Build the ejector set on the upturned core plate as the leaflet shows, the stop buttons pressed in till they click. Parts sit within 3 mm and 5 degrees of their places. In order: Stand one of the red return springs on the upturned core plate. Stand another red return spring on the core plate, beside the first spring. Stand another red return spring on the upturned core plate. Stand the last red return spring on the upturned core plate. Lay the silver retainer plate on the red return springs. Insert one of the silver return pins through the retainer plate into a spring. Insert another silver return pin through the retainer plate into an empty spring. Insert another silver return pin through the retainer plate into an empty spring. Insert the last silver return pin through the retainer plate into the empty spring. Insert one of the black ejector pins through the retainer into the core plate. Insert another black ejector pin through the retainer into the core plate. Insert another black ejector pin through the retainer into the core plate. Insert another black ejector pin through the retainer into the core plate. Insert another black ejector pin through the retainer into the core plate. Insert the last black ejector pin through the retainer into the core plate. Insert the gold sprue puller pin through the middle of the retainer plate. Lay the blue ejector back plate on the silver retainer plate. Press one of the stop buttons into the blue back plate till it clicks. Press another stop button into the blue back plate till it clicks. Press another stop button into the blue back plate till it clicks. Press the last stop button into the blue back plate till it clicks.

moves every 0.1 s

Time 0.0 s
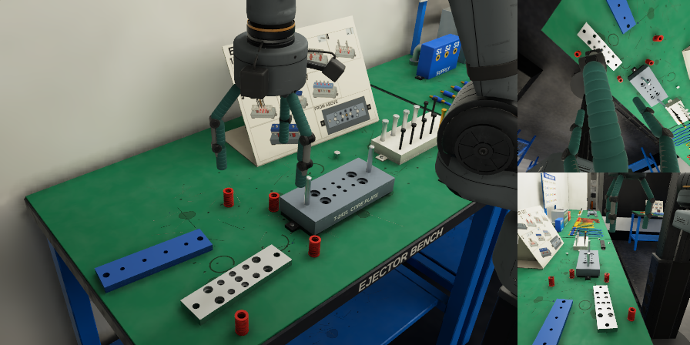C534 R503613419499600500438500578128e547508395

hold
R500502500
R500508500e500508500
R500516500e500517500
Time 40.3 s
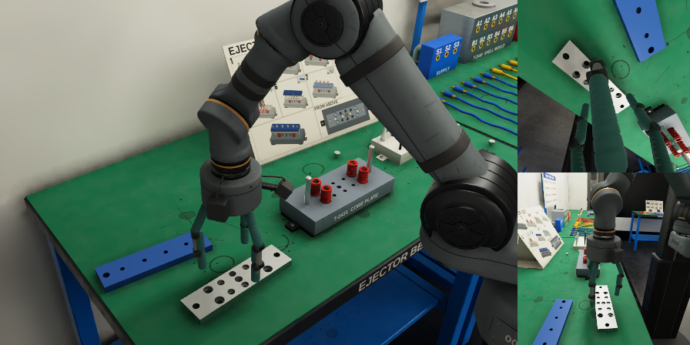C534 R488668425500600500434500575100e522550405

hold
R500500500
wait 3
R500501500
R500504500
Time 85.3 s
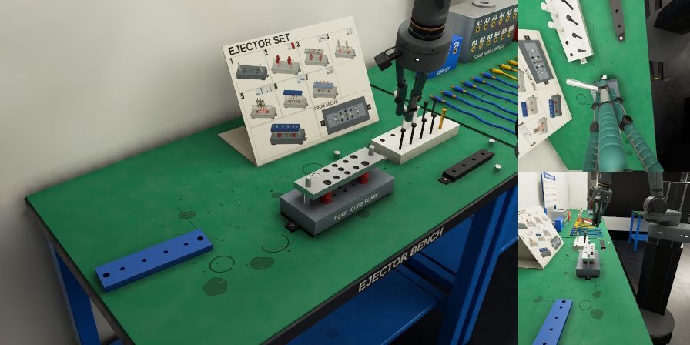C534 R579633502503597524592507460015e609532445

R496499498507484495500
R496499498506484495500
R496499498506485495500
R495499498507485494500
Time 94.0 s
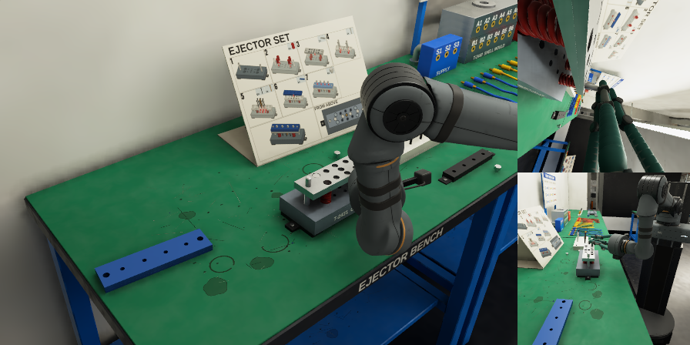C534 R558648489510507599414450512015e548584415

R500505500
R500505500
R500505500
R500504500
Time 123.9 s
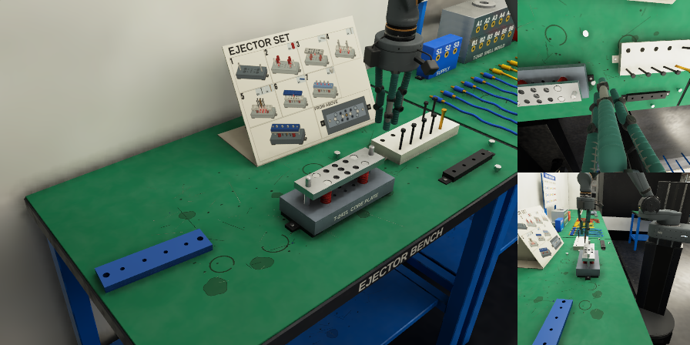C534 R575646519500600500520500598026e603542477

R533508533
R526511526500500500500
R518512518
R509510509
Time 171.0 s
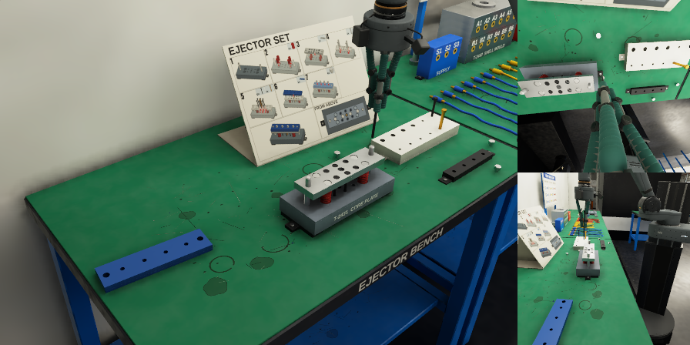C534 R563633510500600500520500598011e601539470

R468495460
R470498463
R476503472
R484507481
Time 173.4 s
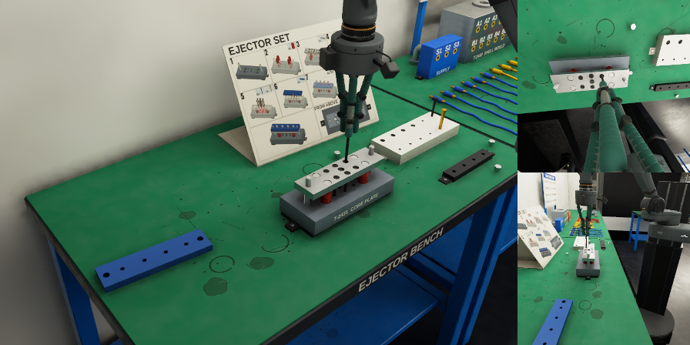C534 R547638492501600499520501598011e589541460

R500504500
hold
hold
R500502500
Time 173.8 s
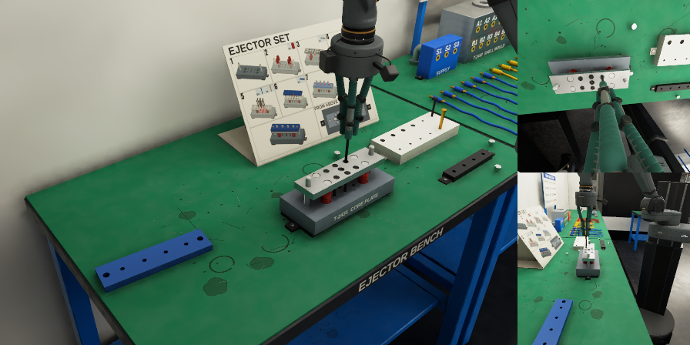C534 R547639492501600499520501598011e589542460

R500505500
R500511500
R500517499
R500521500
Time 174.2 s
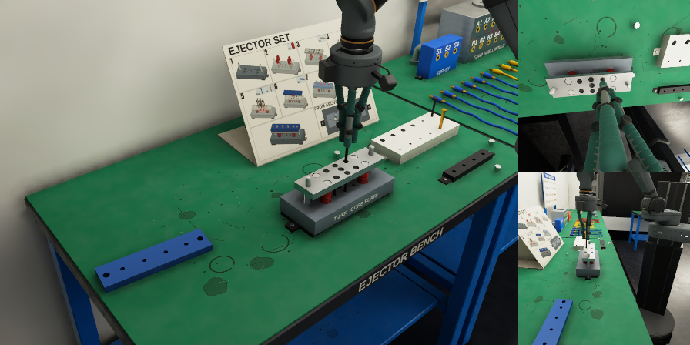C534 R547644492501600499520501598011e588543461

R500522500
R500520500
R500519499
R500513500
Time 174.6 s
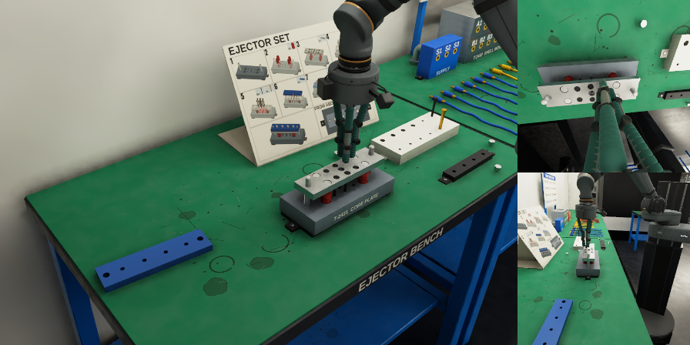C534 R547654492501600499520501598011e584546463

R500507500500500500510
R500502500500500500508
hold
hold
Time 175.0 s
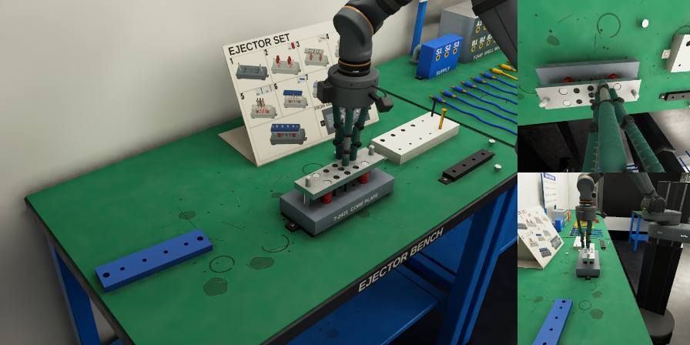C534 R547655492501600499520501598019e584546464

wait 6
R500498500
R501494501
R504488504
R509483510500500500507
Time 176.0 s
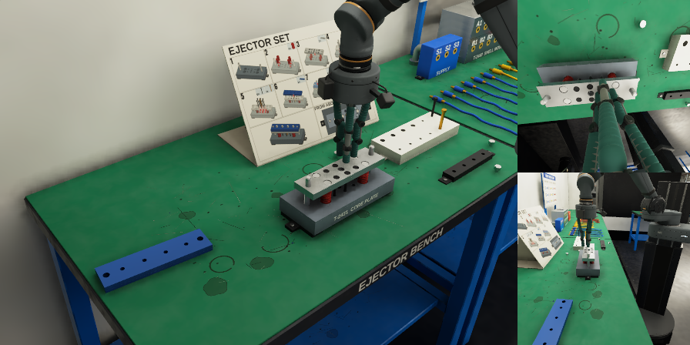C534 R547652492501600499520501598019e585545463

R518484521
R526488531
R532494537
R534497539
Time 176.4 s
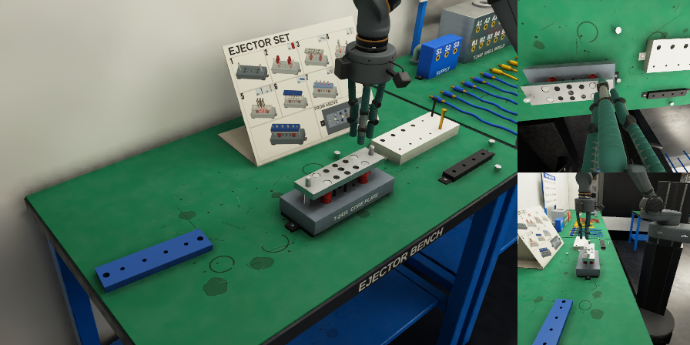C534 R558647505501600499520501598026e593543469

R534499540500500500500
R534500540
R534501540
R535501540
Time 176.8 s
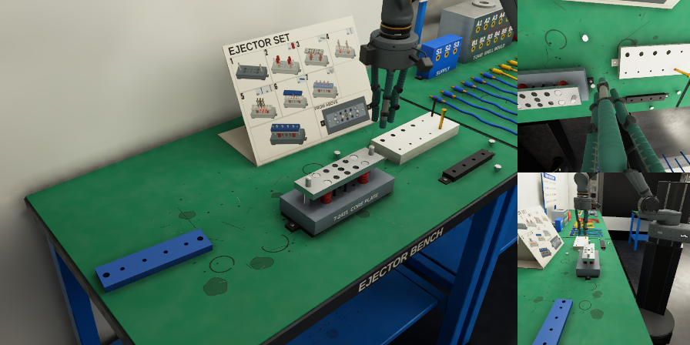C534 R573646522501600499520501598026e602544480

R535500540
R535500540
R534501540
R534501541501500501500
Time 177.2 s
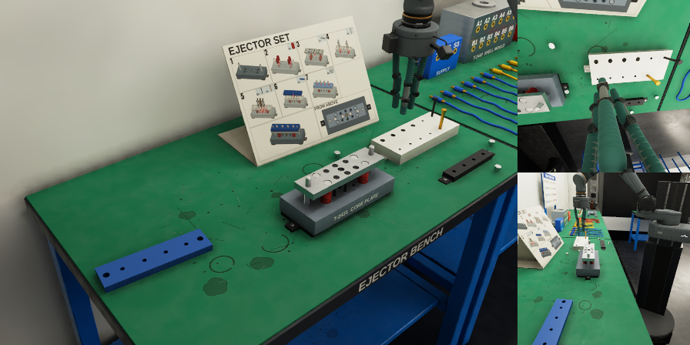C534 R589646539501600499520501598026e610547492

R534500540
R535500540
R534501540
R534501540
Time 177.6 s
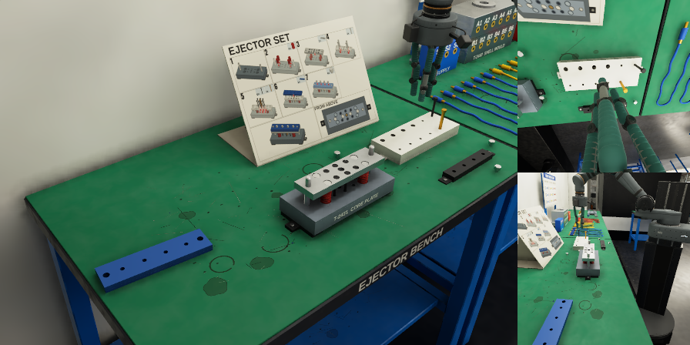C534 R604647557500600499520501598026e620554504

R533503539
R531505537
R524509529
R516512520
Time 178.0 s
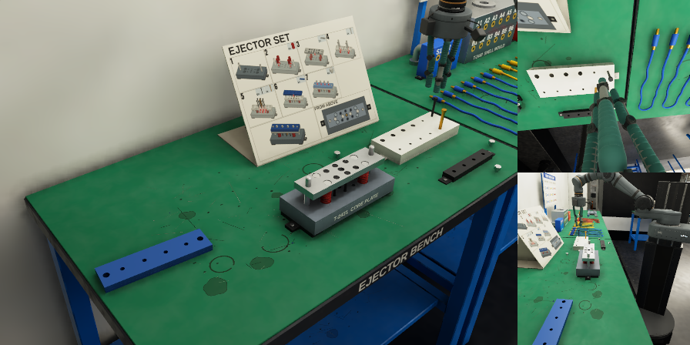C534 R618649572500600499520501598026e629564516

R508511511
R502507504
hold
R500500500
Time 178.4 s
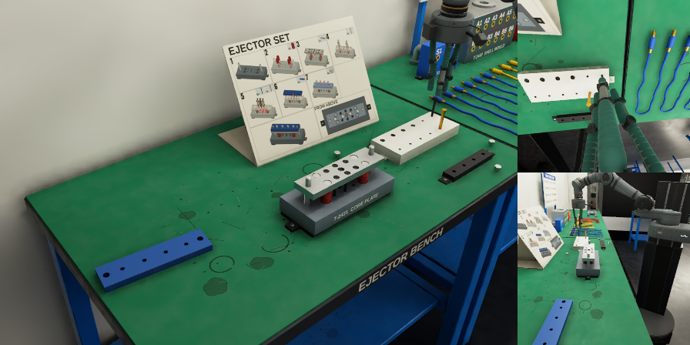C534 R620652575500600500520500598026e630567518

hold
hold
hold
R500502500
R500505500
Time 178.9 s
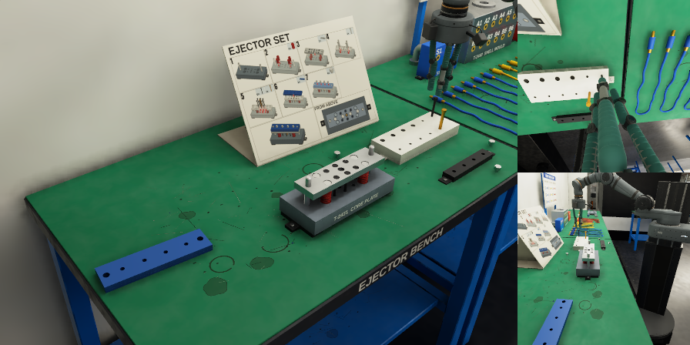C534 R620652575500600500520500598026e630567518

R500511500
R499514500
R499511501
R500506501500500500474
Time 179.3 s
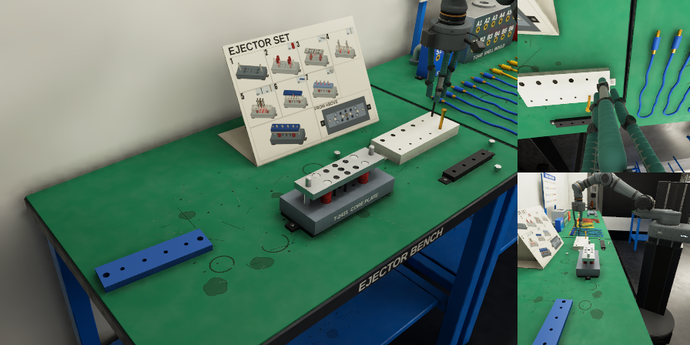C534 R620657575500600500520500598026e630569519

hold
R500501500
hold
hold
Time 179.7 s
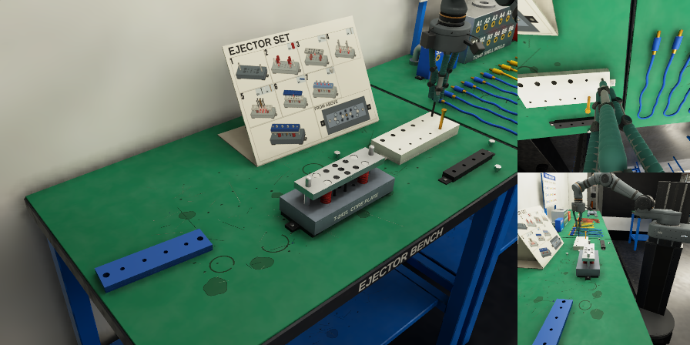C534 R620658575500600500520500598012e630569519

hold
hold
hold
R500498500
R500494500
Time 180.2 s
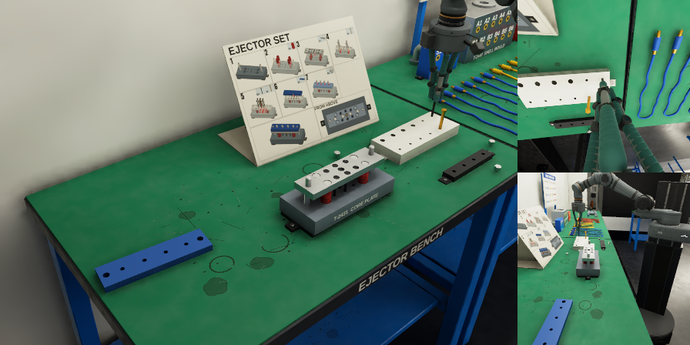C534 R620658575500600500520500598011e630569519

R500483500
R500474499
R497469495
R492470489500500500500
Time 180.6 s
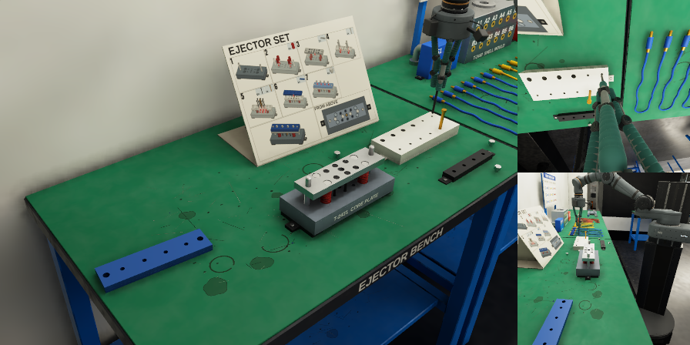C534 R620650575500600500520500598011e630565517

R483475477
R476481466
R471486460
R469489458
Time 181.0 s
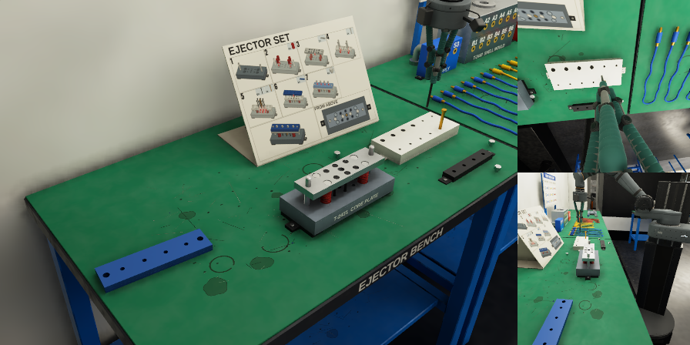C534 R609639561499600501520499598011e624553505

R469491457
R469492457
R469493457
R468493457
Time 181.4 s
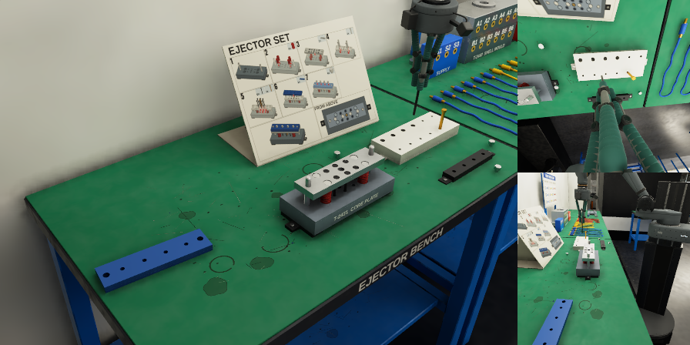C534 R595635543500600501520499598011e616544490

R468492457
R469492457
R469492457
R469492457
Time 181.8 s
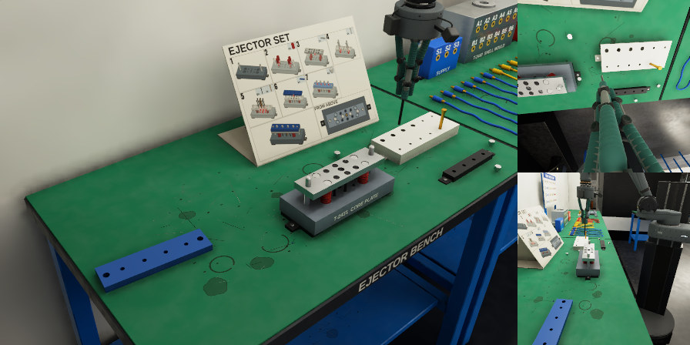C534 R581632524500600501520499598011e610538476

R469493458500500500500
R469493458
R468493457
R468494457
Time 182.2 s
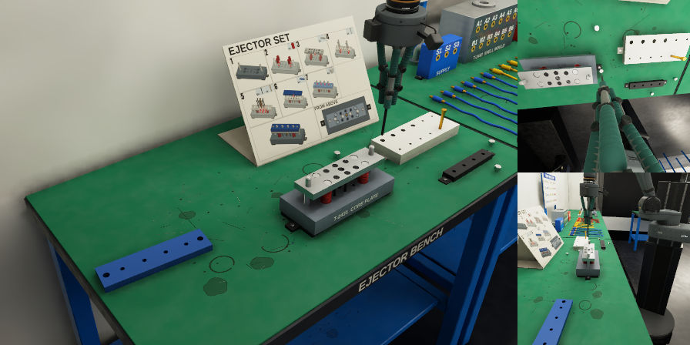C534 R567628505500600501520499598011e604536463

R470499459
R473504463
R480512473
R488517484
